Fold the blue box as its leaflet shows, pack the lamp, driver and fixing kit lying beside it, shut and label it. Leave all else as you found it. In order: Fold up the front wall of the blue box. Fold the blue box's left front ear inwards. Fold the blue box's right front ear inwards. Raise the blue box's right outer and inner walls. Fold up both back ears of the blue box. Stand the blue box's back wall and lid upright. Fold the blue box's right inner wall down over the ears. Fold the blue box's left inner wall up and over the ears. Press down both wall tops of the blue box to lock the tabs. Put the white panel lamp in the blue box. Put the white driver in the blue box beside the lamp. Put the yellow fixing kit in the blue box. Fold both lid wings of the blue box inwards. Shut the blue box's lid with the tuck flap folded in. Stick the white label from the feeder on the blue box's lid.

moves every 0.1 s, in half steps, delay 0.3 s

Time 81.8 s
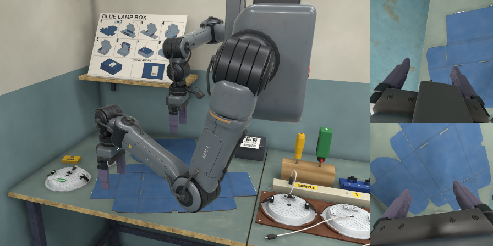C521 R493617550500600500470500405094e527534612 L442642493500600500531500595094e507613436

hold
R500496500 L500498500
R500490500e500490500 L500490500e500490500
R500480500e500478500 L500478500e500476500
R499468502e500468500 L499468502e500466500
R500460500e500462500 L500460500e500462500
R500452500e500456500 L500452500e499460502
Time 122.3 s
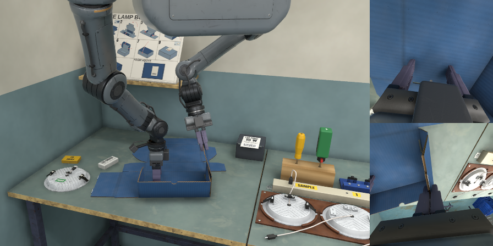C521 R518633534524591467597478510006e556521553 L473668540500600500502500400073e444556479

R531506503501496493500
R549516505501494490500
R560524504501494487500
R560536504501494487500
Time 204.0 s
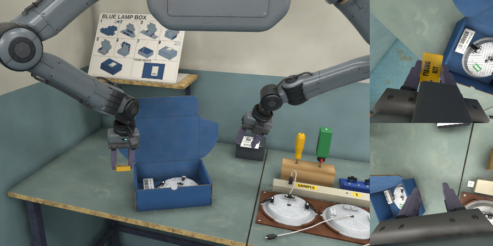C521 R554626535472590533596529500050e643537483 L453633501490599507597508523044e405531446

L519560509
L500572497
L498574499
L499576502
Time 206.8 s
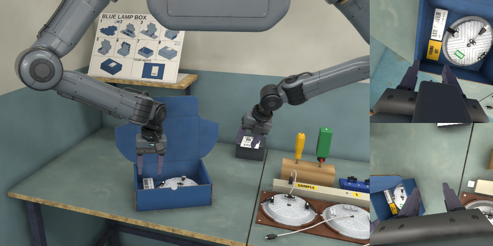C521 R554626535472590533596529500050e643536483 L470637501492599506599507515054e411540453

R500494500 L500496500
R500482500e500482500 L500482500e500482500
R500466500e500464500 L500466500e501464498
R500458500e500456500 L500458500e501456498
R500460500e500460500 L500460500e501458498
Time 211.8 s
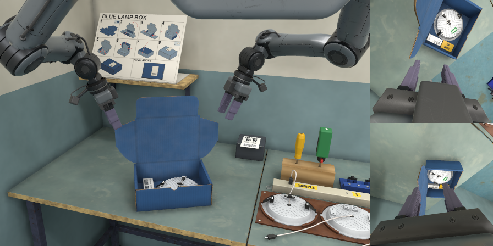C521 R534600542461592495528507404050e605528488 L438602524534594509531498405051e407524447

R488534492 L510534498e504496511
L504516498
R500500503502500501500
L500500500500500500500
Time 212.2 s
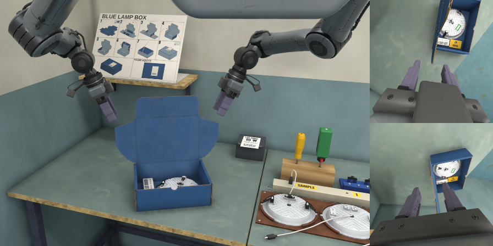C521 R530603547459591493515499401050e598526492 L436604533537593505515500401051e410520460

L500500497
hold
hold
hold
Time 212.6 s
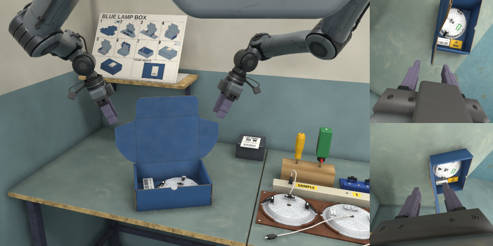C521 R530603548458591493515500401050e598526492 L436604533537593506515500401051e410520459

R499498502
L500498503
hold
L500500500
hold
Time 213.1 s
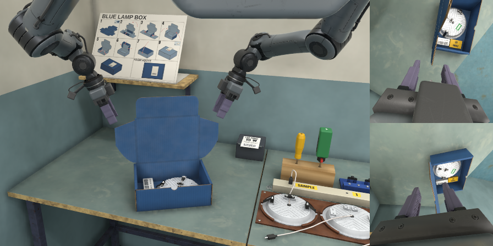C521 R530603548458591494515500401050e598526492 L436604533537593506515500401051e410520460

R498506499500500500480 L503508500500500500480
R488528495 L513530501
R480548493500500500472 L521548497500500500472
R478548492 L520548499
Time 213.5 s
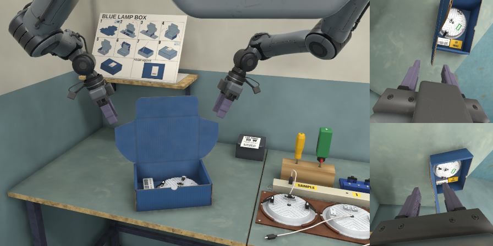C521 R529603548458591494515500401050e598526492 L436604533537593506515500401051e411520460

R484534497 L514536502
R490520499 L509522502
R494510500 L504512501
R497504500 L501504498
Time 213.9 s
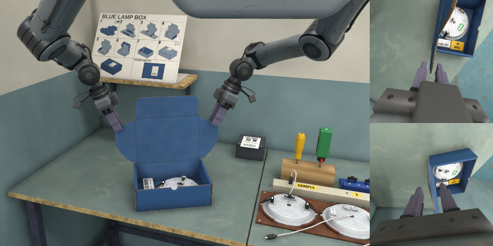C521 R525612546458591493516500401023e592527492 L440614533537593506515500401023e415523461

hold
hold
R500500500500500500478 L500500500500500500491
hold
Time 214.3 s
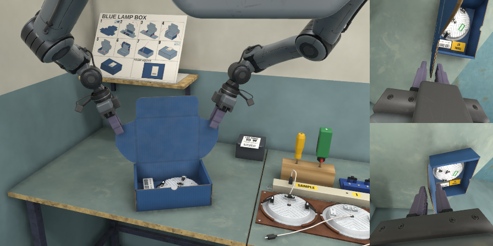C521 R525614546458591494516500401022e591527492 L441615533537593506515500401023e416524462

hold
hold
hold
hold
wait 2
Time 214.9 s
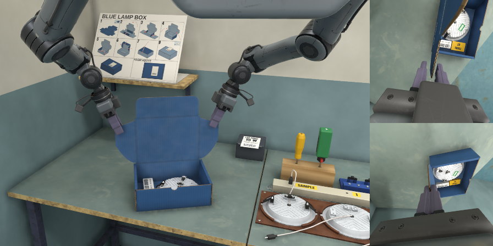C521 R525614546458591493516500401002e591527492 L441615533537593506515500401023e416524462

hold
hold
hold
hold
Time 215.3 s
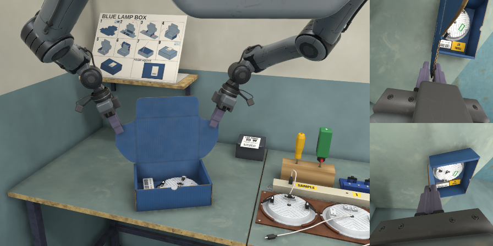C521 R525614546458591493516500401002e591527492 L441615533537593506515500401014e416524462

R499500489500526500500 L503500487500474500500
R501500477500550500500 L507500474500450500500
R502502464500558500500 L508504460501442496500
R498502472500558497500 L512502471505442491500
R494500479498550493500 L511502478508450488500
R496502480498540493500 L511504481510462488500
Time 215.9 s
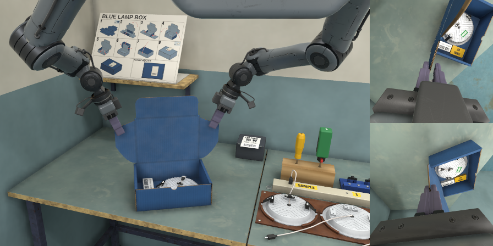C521 R525614542458591506486500401002e599536481 L442615529534592517544500410014e412528447

R495502485498534493500 L512506484512466489500
R495504485497534492500 L513508485512466489500
R492504485495534493500 L514510483511468491500
R492504485495532493500 L517512483511468491497
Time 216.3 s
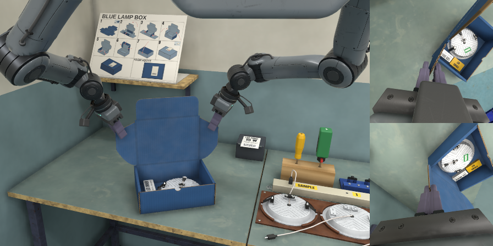C521 R524614538465592519455501411002e602542471 L444616525533588535571501429014e410532430

R493506483495532493500 L519514484514466491500
R493506483495532493500 L522518484514468491500
R490504484494532495500 L523520486514468491500
R488504487494532495500 L523522488512466492496
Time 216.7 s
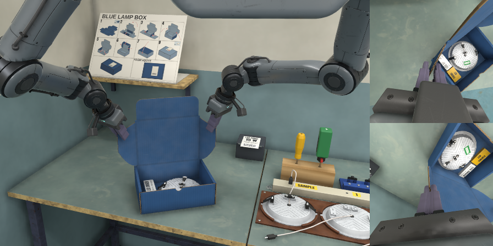C521 R522614535474593525433501426002e600545465 L447615522527582551586503450015e413534416

R489504488494532498500 L526526488514468493509
R491504486494532498500 L525526490515468495500
R489500488491532498500 L525526490515468495500
R489498491492534501500 L526526491514466496500
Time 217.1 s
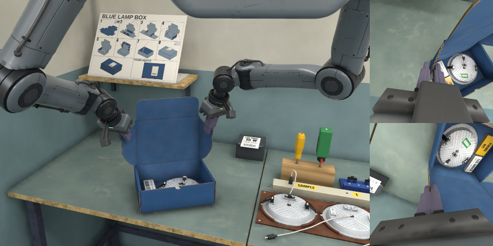C521 R520614533483594529417502445002e596547462 L450616520516574565596502473011e421538404

R490500494492534501500 L528526492514466496500
R491500492494534500500 L528528492514468496500
R492496488500532503500 L528530492517466499500
R487502481509526505500 L527516497521462500500
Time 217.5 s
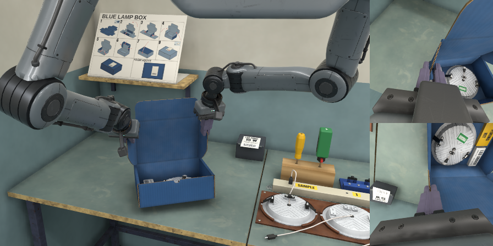C521 R517615530491596528406501467003e591547461 L454617518500566575600501499013e435543397

R490508478513522506500 L528514490521462500500
R490510478516520506500 L526516488523464501500
R495520469526510507500e538490517 L518524479531480503500
R501530459537498506500e544488522 L512532471540498508500
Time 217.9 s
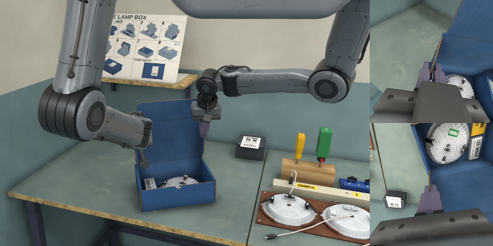C521 R515616527496594534401500489002e592548461 L459621516479555581596498526013e454548395

R507540453540494506500e527490518 L506538466542504510500
R507540458541492504500e495496509 L506538471542506510500
R509538468540492500500e475502502 L504536477538508512500e551512563
R508524478527488497500e480502504 L496522483521520516500
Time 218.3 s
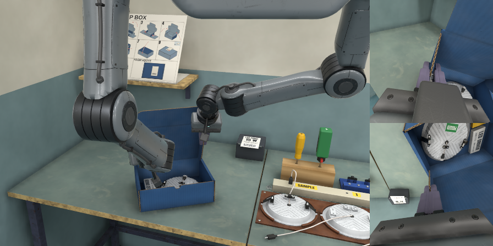C521 R515621519493582557400496493002e600545465 L461628510471530591594493532013e465550399

R508508494512484492500e499496510 L487508491504530520487
R503500503504490493500 L481500497497524516500
R500500500504496495500
R503500500
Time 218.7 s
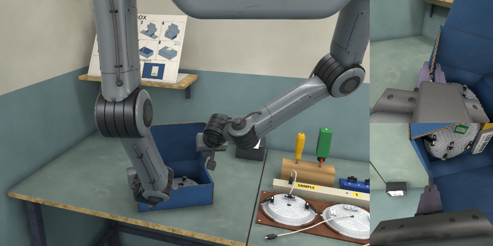C521 R518626515488570571401500484002e598545466 L460633506483511598598499518013e466552406

L501502498
hold
hold
R500502503503502500514
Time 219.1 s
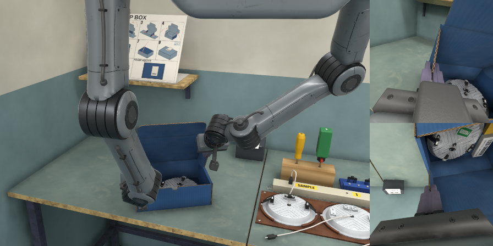C521 R518626515488570571402502482002e598545467 L459633506486511598599502513006e463552406

hold
hold
R502500501
hold
R500498497
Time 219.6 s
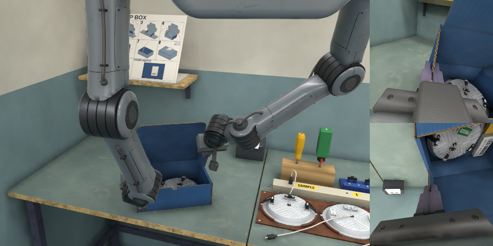C521 R518627515488569571402502482016e598545466 L459633506486512598599502514006e463552405

R502492491500500500504
R505466467
R514442444500498500531
R553452464498494499500e560478523
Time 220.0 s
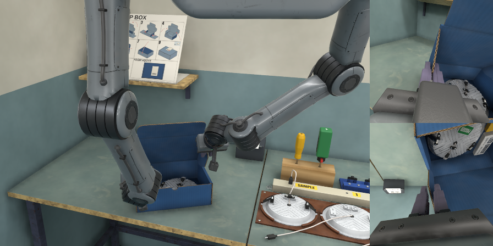C521 R518626514488569571402502482020e598545467 L459633506486512598599502514006e462552405

R591474502497488495524e602462523
R577470527494472489500e616448522
R535456527488456487500e610446511
R506450527486450485500
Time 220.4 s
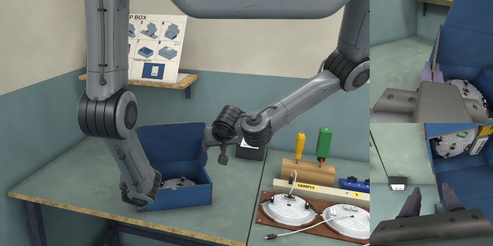C521 R529616508486570570403503477058e611540471 L459633506486512598599502514006e462552405

R497452524488450484500
R489452522488452484500
R482456521486450485500
R476458519486450485500e490480536
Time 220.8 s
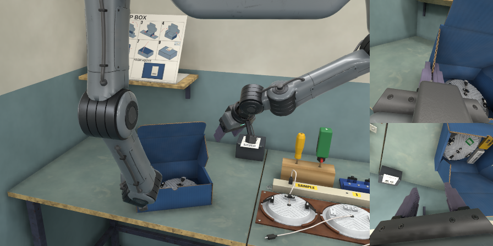C521 R533606514472578556417510445058e630529473 L459633506486512598599501514006e462552405

R468462515486448483500e463482555
R450466512483442480500e431484570
R430472508481438479500e398484581
R411478502481438479500e371478584
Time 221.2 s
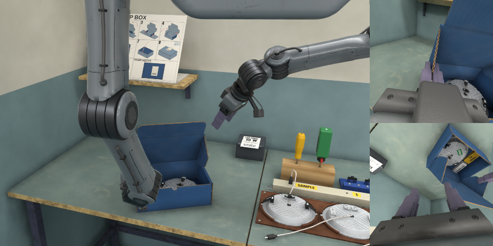C521 R527597518465586536445512417058e629524480 L459633506486512598599502514006e462552405

R399484494481438479500
R395486493481438479500
R412496492486448483500
R454522489492472491500
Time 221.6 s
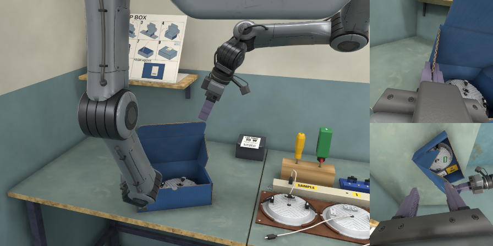C521 R509592518469595508491505401058e603520497 L459633506486512598599502514006e462552405

R492548488498492496500
R505558488
R502554489
R503548484
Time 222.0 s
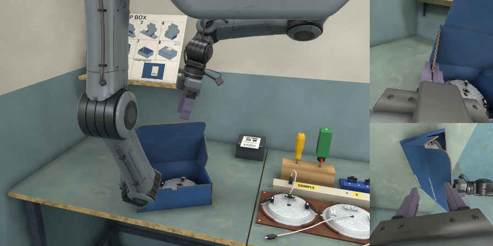C521 R498596516477597494516498401058e583516501 L459633506486512598599502514006e462552405

R503544484
R502544491
R500544500
R499544510
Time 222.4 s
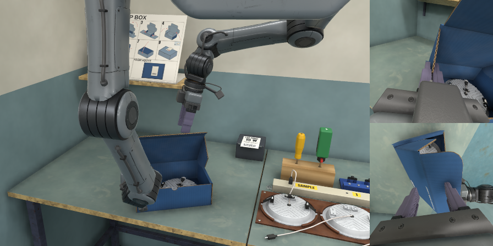C521 R498606513477597494516497401058e583520498 L459633506486512598599502514006e463552405

R500540516506502502493
R500532516516502503500
R500524516519500503488
R498520514511500502500
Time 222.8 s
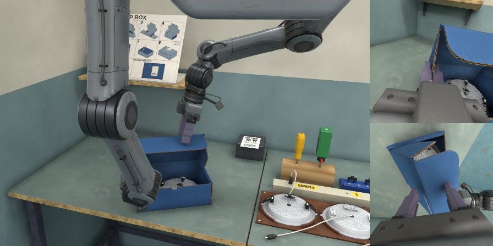C521 R498615514477597494516498401058e581523495 L459633506486512598599502514006e462552405

R498518517504502501478
R498514517
R502514507
hold
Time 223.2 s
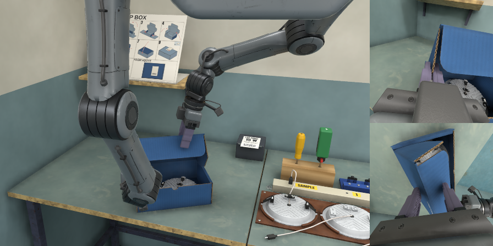C521 R497618517475597502516506401039e581524495 L459633506486512598599502514006e463552405

hold
R502508501
hold
hold
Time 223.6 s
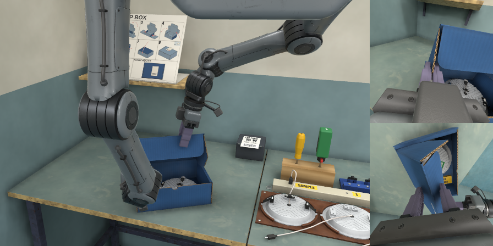C521 R497619518475597502516506401037e580524495 L459633506486512598599502514006e463552406

R503506500 L500498494500496500510
L499498489500490500500
L502498486
L503498481
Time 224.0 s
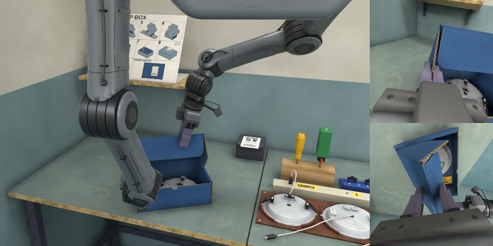C521 R497619518475597502516506401037e580524494 L459633506485512598599502515006e463552405

L506496460
L511492435
L515492412
R503506500504500501500 L511488411497500500500
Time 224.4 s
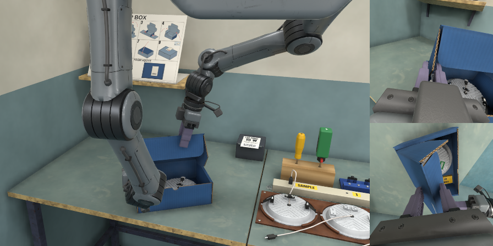C521 R497619518475597502516506401037e580524494 L460632501482512598598502518016e465551401

R502516494514496502500 L475484446480498496500e445466426
R503526484526492504500 L435478483461498490500
R501532480532492506500 L415472500450500488500
R504536474533498508500 L421472500447502488500
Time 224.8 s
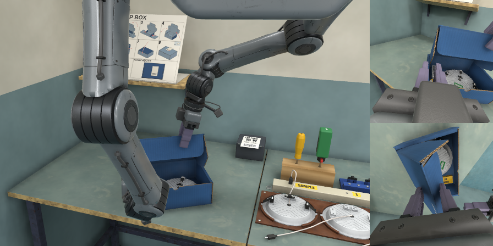C521 R497620517475596506517511402038e582525494 L460630484481519596598501519016e460545386

R505538473533500508500 L449480501464502493500
R505538476533500508500 L482492500
R508538478532500506500
R508540478532502506500 L500500500
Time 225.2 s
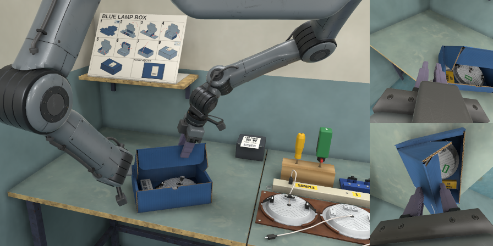C521 R498627512470591529520535409038e589529490 L444624484485552584598501517016e437534376

R506542481532502509500
R506540484530500508515
R506526487509500502500
R505508488483502496523
